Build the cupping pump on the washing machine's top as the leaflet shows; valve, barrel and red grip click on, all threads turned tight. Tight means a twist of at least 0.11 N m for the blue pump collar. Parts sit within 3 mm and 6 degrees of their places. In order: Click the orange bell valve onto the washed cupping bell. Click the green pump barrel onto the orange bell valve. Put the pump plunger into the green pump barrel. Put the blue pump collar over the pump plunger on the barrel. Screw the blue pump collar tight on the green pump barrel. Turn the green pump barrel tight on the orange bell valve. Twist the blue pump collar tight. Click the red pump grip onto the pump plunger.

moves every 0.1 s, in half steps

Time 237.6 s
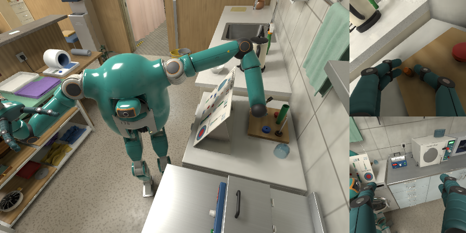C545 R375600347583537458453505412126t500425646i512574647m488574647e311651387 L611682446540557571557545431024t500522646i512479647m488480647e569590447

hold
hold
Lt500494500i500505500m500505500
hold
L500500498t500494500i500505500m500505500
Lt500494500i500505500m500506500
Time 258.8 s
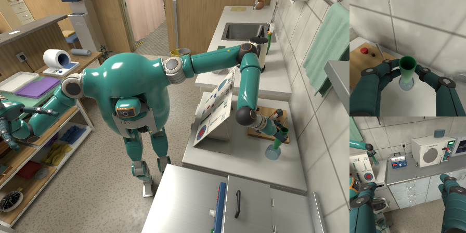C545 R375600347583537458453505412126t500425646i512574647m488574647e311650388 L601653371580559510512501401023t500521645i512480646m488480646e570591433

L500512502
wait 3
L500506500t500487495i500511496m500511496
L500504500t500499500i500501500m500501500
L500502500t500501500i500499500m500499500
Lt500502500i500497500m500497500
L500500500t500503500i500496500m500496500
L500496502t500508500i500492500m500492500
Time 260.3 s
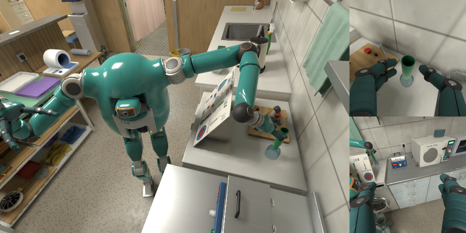C545 R375600347583537458453505412126t500425646i512574647m488574647e311651388 L597646370580559510512501401045t500532645i512470647m488469647e570590433

L509456518512516510500
L525454533519526515500
L536460547527534519500
L542472555529540519500
L544486558529544519500
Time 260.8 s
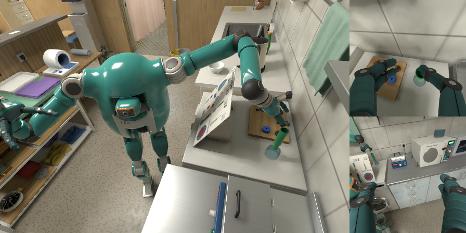C545 R375600347583537458453505412126t500425646i512574647m488574647e311651388 L604636380573569502484521404045t500532645i512469647m488469647e567583452

L544504558529544517500e475490581
L544518558531544515500
L542536553528546513500
L540548551524544509500
L527554537520534507500
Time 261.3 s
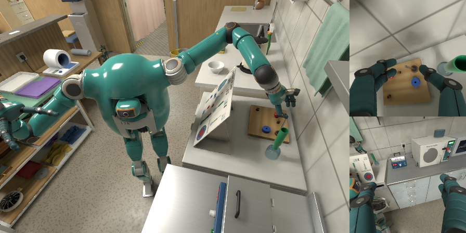C545 R375600347583537458453505412126t500425646i512574647m488574647e311651387 L615643395562578493443539427046t500532645i512469647m488469647e560580469

L515546519512522506500
L506534510506512502500
L502518504504506500500
L500506502
L500502500
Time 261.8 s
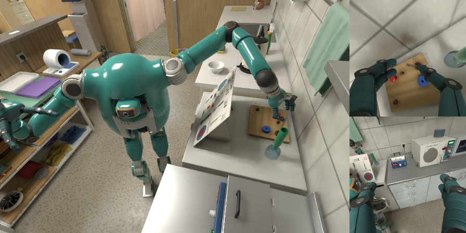C545 R375600347583537458453505412126t500425646i512574647m488574647e311651387 L617651398559580492434542437046t500532645i512469647m488469647e560579470

hold
hold
L506508500t500492500i500508500m500508500
L510518498t500489500i500512500m500512500
L514528495t500497500i500501500m500501500
L518532495t500493498i500506498m500506498
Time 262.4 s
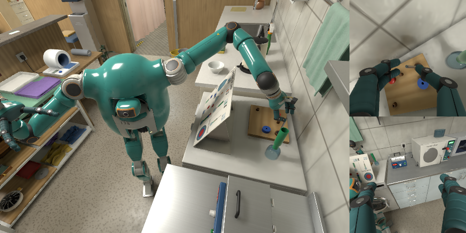C545 R375600347583537458453505412126t500425646i512574647m488574647e311651387 L619655397559580492434542437030t500524645i512477647m488477647e561580468

L514528497t500497500i500504500m500504500
L508518500t500494499i500506499m500506499
Lt500486495i500512497m500512497
L500502500t500499501i500501501m500501501
Lt500496499i500504499m500504499
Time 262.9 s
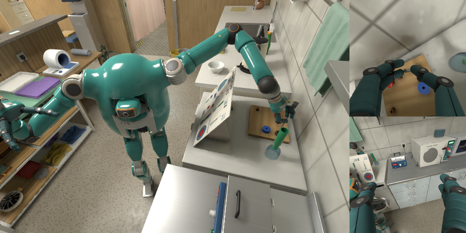C545 R375600347583537458453505412126t500425646i512574647m488574647e311651387 L621659397559580492434542437011t500514642i512485645m488485645e562581465

Lt500507503i500496502m500496502
Lt500500502i500502501m500502501
Lt500499502i500502501m500502501
Li500504500m500504500
Lt500495500i500505500m500505500
Lt500495500i500505500m500504500
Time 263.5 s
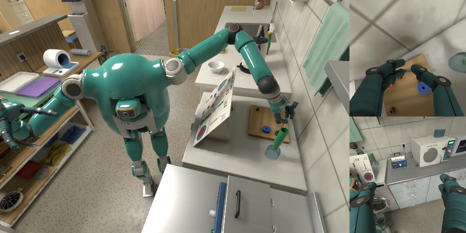C545 R375600347583537458453505412126t500425646i512574647m488574647e311651387 L621659397559580492434542437010t500514646i512487646m488487646e562581465

Lt500495500i500505500m500504500
Lt500495500i500505500m500505500
Lt500495500i500505500
Lt500499500i500501500m500501500
Lt500496498i500501499m500503498
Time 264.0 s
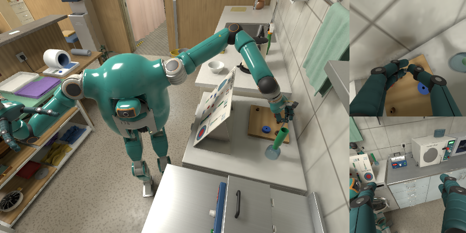C545 R375600347583537458453505412126t500425646i512574647m488574647e311651387 L621659397559580492434542437000t500509646i512494647m488490647e562581465

Lt500493496i500503498m500506497
Lt500492496i500504498m500507497
Lm500507497
Lt500493497i500503499m500508497
hold
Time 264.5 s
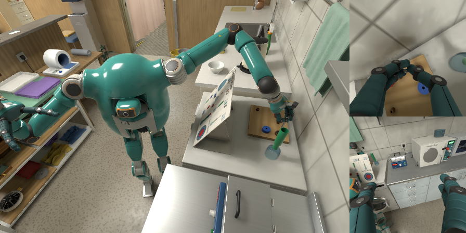C545 R375600347583537458453505412126t500425646i512574647m488574647e311651387 L621659397559580492434542437000t500508645i512497645m488490647e562581465

hold
L500496500
L500490500
L500484500
L500480500e498504510
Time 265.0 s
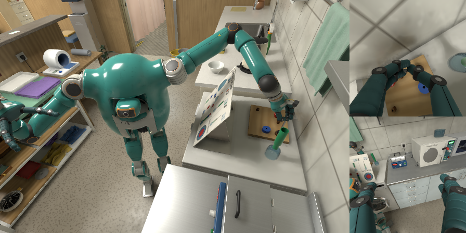C545 R375600347583537458453505412126t500425646i512574647m488574647e311651387 L621656397559580492434542437000t500507645i512497645m488490647e562580466

L500476500
L500472500
L494462496
L486448491500502500500
L475428485500506502500
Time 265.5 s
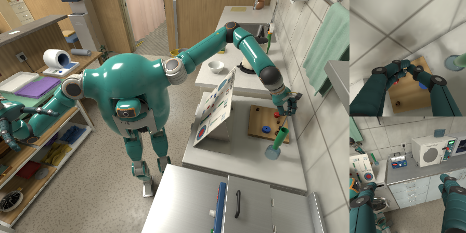C545 R375600347583537458453505412126t500425646i512574647m488574647e311651388 L619645396559580491433542438000t500507645i512497645m488490647e560580469

L467410479500510502500
L459402475500512500500e495502514
L453406472500514500500e500506506
L449414462500516500500e506504492
L448424452500516500500
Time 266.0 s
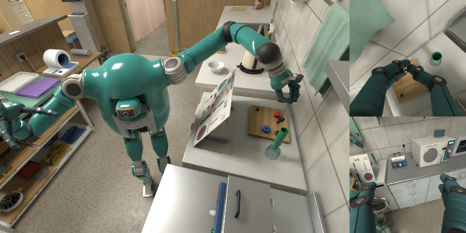C545 R375600347583537458453505412126t500425646i512574647m488574647e311651387 L606619387557580483426541448000t500507645i512497645m488490647e560580471

L458450451500512500500m500509496
L472474457500508500500
L485490469
L493498482500502500500
L498500492
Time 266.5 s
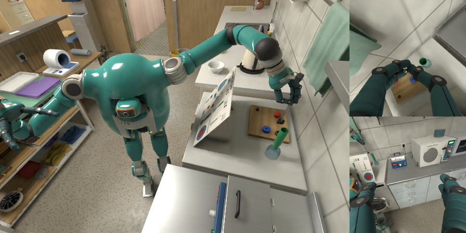C545 R375600347583537458453505412126t500425646i512574647m488574647e311651388 L601614378556581480423541452000t500507645i512497645m488491646e563580463

hold
hold
L502500492
L505502484
L509504472
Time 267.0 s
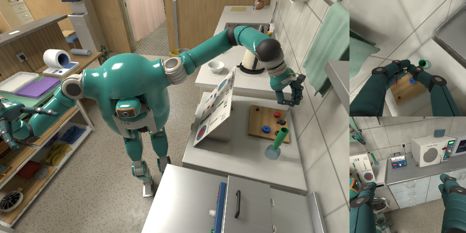C545 R375600347583537458453505412126t500425646i512574647m488574647e311651388 L602614375556581480423541452000t500507645i512497645m488491646e563580462

L511508466
L507512474
L503512486
L502508496
hold
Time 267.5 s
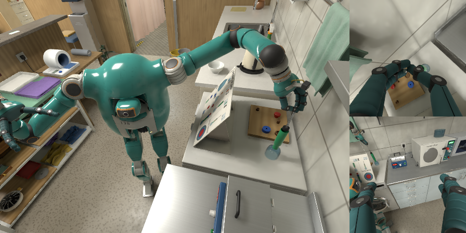C545 R375600347583537458453505412126t500425646i512574647m488574647e311651387 L603617370556581480423541452000t500507645i512497645m488491646e565581456

L500500500
hold
hold
L500504500
L500508500
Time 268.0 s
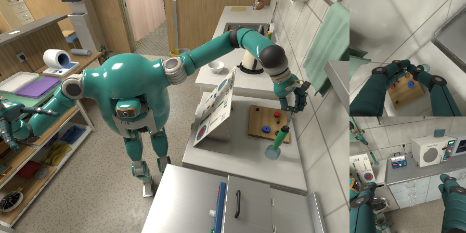C545 R375600347583537458453505412126t500425646i512574647m488574647e311651388 L603617370556580480423541452000t500507645i512497645m488491646e565581456

L500508500
L500508500
L500508500
L500508500
L500506500
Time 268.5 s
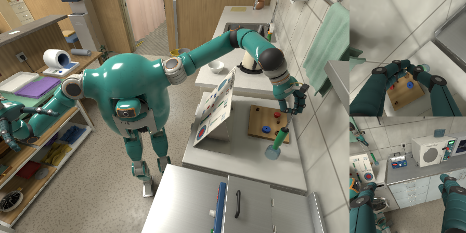C545 R375600347583537458453505412126t500425646i512574647m488574647e311651388 L603620370556580480423541452000t500507645i512497645m488491646e565581456

hold
hold
hold
L500508500
L500518498
L498532498
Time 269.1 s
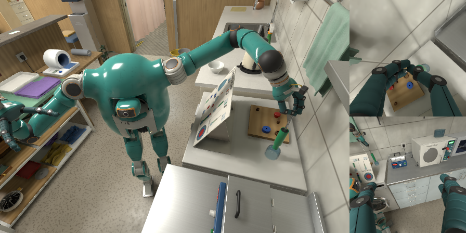C545 R375600347583537458453505412126t500425646i512574647m488574647e311651388 L603622370556581480423541452000t500507645i512497645m488491646e565581457

L498542498502500498500
L500546498
L498550496502500498500
L498548498502500498500
L498546498
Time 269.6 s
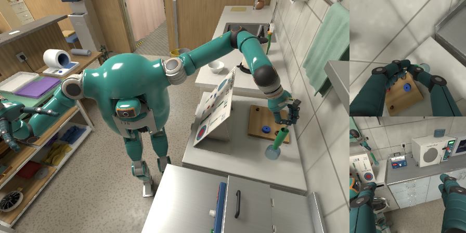C545 R375600347583537458453505412126t500425646i512574647m488574647e311651388 L603635370557580481423544453000t500507645i512497645m488491646e565581455

L498534498502500500500
L498522498
L498510498
L500504500t500494498m500510496
hold
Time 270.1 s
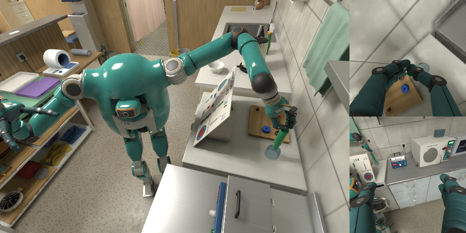C545 R375600347583537458453505412126t500425646i512574647m488574647e311651387 L602640369557580482423544453000t500508645i512497645m488491646e566582454

hold
Lt500495498m500507497
Lt500498499i500501500m500502499
Lt500501500i500499500m500499500
Lt500502500i500498500m500498500
Lt500504500i500496500m500497500
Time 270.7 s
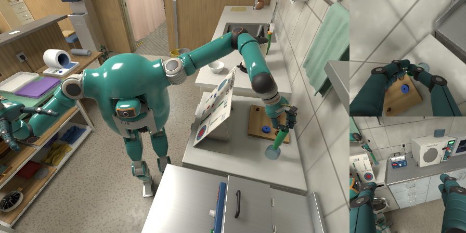C545 R375600347583537458453505412126t500425646i512574647m488574647e311651388 L602640369557580482423544453000t500509646i512496645m488488647e566582454

Lt500505500i500495500m500496500
Lt500513500i500485501m500489500
Lt500519500i500478502m500481500
Lt500520500i500477502m500481500
Lt500513500i500484501m500488500
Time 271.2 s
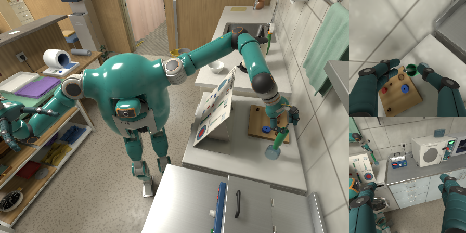C545 R375600347583537458453505412126t500425646i512574647m488574647e311651388 L602640369557580482423544453042t500531646i512473647m488469647e566582454

Li500491500
hold
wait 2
L500498500
L498492500
L494484502
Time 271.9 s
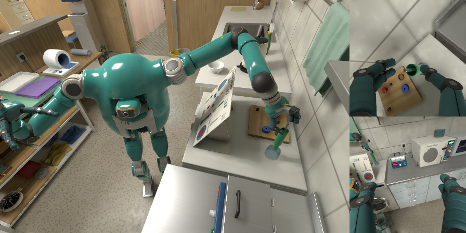C545 R375600347583537458453505412126t500425646i512574647m488574647e311651388 L602639369557580482423544453050t500534646i512467647m488467647e566582454

L492474502
L490472506
L493482514500490506500
L497496526499478514500
L501510536497466520500
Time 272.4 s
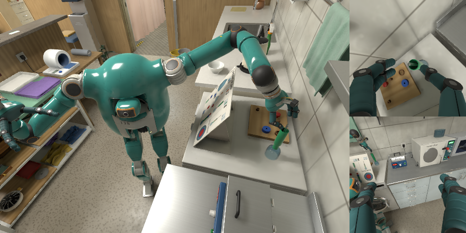C545 R375600347583537458453505412126t500425646i512574647m488574647e311651388 L600635373554583486425540447050t500534646i512467647m488467647e565581456

L506520544495456526500e502508506
L510532546495452528500e502508506
L512538546493448528500
L514548548493446528500
L516554547491442528500
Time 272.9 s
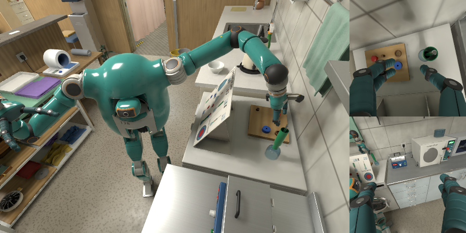C545 R375600347583537458453505412126t500425646i512574647m488574647e311651388 L602644386534594502451519415050t500534646i512467647m488467647e565582458

L520572555487434530500
L524588561485428531500
L522592559487432528500
L518590551489442522500
L513576538491458514500
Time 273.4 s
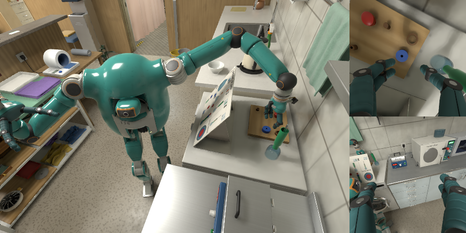C545 R375600347583537458453505412126t500425646i512574647m488574647e311651388 L607667401505600503509502400050t500534646i512467647m488467647e565582458

L509556526494474510500
L505534516498486506500
L502518506498494502500
L500508502
hold
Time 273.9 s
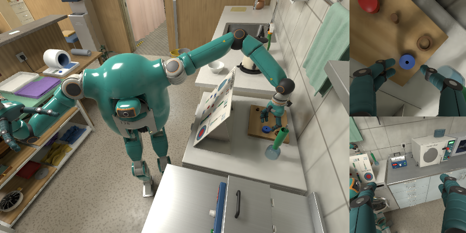C545 R375600347583537458453505412126t500425646i512574647m488574647e311651388 L608676405500600500523500403050t500534646i512467647m488467647e566584457

hold
L500498500
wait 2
L500510500
L500520500
L502530500
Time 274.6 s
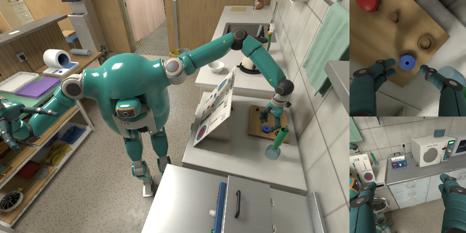C545 R375600347583537458453505412126t500425646i512574647m488574647e311651388 L608678405500600500523500403050t500534646i512467647m488467647e566584456

L502534498
L500530500
L500518500
L500508500
hold
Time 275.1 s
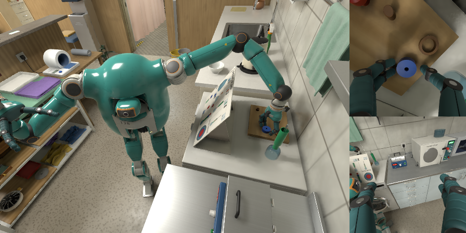C545 R375600347583537458453505412126t500425646i512574647m488574647e311651388 L608685405500600500522500403050t500534646i512467647m488467647e567586453

hold
Lt500495500i500504500m500504500
Li500505500m500505500
Lt500494500i500505500m500505500
Lt500494500i500505500m500505500
Lt500494500i500505500m500505500
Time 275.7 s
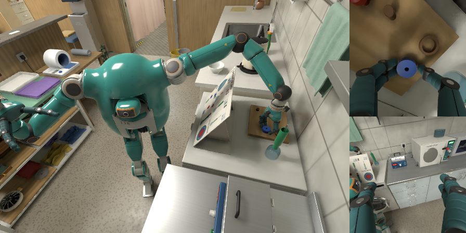C545 R375600347583537458453505412126t500425646i512574647m488574647e311651388 L608685405500600500523500403038t500528646i512472647m488472647e567586453

Lt500494500i500505500m500505500
Lt500499500i500505500m500501500
Lt500492497i500505498m500506498
Lt500485495i500510497m500511497
Lt500484495i500510497m500512497
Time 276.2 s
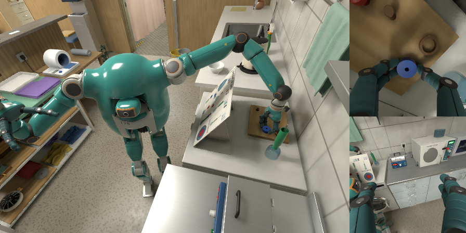C545 R375600347583537458453505412126t500425646i512574647m488574647e311651388 L608685405500600500523500403033t500525645i512475646m488474647e567586453

Lt500486495m500511497
Lt500486495i500510497m500512497
hold
hold
L500488500
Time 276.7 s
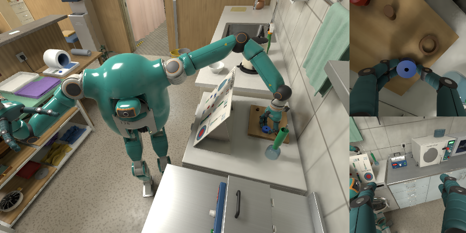C545 R375600347583537458453505412126t500425646i512574647m488574647e311651388 L608684405500600500522500403032t500524645i512475646m488474647e567586453

L496476500500498500500
L484466497500492500500
L468456489500484500500e491490528
L453438480500472500500
L443424470500460500500
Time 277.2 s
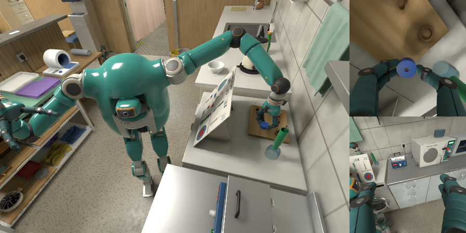C545 R375600347583537458453505412126t500425646i512574647m488574647e311651388 L600671402500600500539500408032t500524645i512475646m488474647e565583460

L443418460500448502500t500485495i500511497m500513496
L448412448500436502500t500483495i500513497m500514496
L458412439500428502500t500482493i500514496m500516495
L467416431500424502500t500481493i500515496m500517495
L483418423500416502500
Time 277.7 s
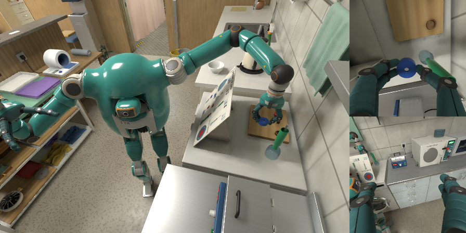C545 R375600347583537458453505412126t500425646i512574647m488574647e311651388 L588647386500600500587500450031t500524645i512476646m488474647e565581458

L497422416500412502500
L519432417500414502500
L539446425500422500500
L546464442500440500500
L543482464500464500500
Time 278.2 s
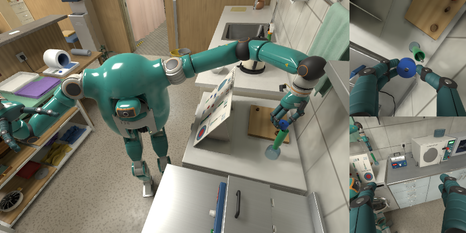C545 R375600346583537458453505412126t500425646i512574647m488574647e311651388 L596632366499600500599501517031t500524645i512476646m488474647e569587436

L531494481500482498500
L518498491500492498500t500483494i500512496m500515495
Lt500485495i500511497m500513496
L502500500t500487496i500510497m500512497
hold
hold
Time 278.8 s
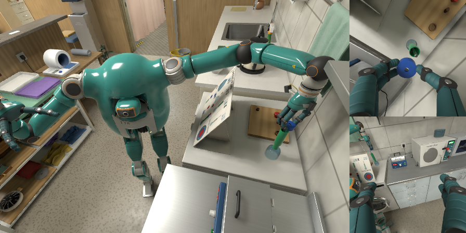C545 R375600347583537458453505412126t500425646i512574647m488574647e311651388 L600632365500600500597500522032t500524645i512475646m488474647e569588431

L504502508
L511502516
L517510525
L519518531
L515520523
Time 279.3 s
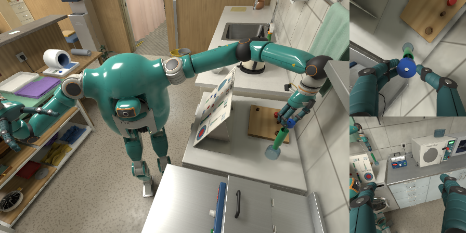C545 R375600347583537458453505412126t500425646i512574647m488574647e311651388 L603634371500600500597500522032t500524645i512475646m488474647e569587435

L506518510
L502512502
hold
hold
L500502500
L500506500
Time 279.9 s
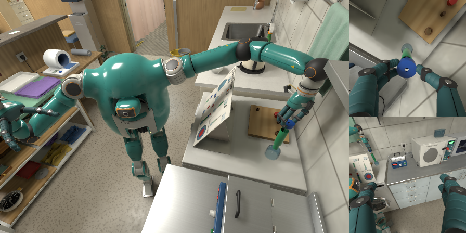C545 R375600347583537458453505412126t500425646i512574647m488574647e311651388 L604637371500600500597500522032t500524645i512475646m488474647e569588436

L500510500
L500510500
L500510500
L500510500
L500510500
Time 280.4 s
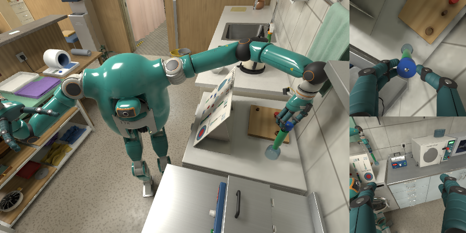C545 R375600347583537458453505412126t500425646i512574647m488574647e311651388 L604640371500600501597500522032t500524645i512475646m488474647e569588437

L500510500
L500510500
L500512500
L500512500
L500510500
